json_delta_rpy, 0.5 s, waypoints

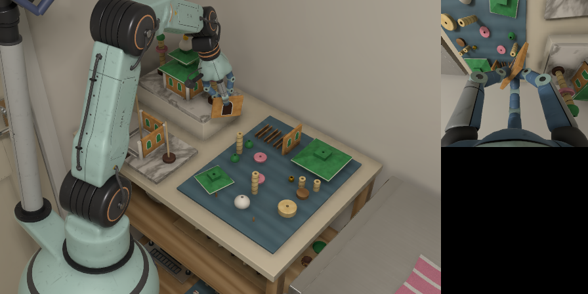R 470 98 221, 19 -16 -97, 51 86 -4, 5, tips 0 -16 147, 6 5 146, -7 5 146. Base. Camera -419 -787 1180, 52 53 -67, 71 -70 0

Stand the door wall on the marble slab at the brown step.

{"arm": {"position": {"x": -85.3, "y": 70.2, "z": 30.0}, "rotation": {"roll": -0.9, "pitch": 1.5, "yaw": -20.6}, "grip": 0.00, "thumb": {"thumb_x": 0.0, "thumb_y": 4.6, "thumb_z": -2.7}, "index": {"index_x": -3.6, "index_y": -4.0, "index_z": -2.3}, "middle": {"middle_x": 4.3, "middle_y": -3.2, "middle_z": -2.9}}, "base": {"forward": 0.7, "left": -0.4, "turn_left": 0.0}}
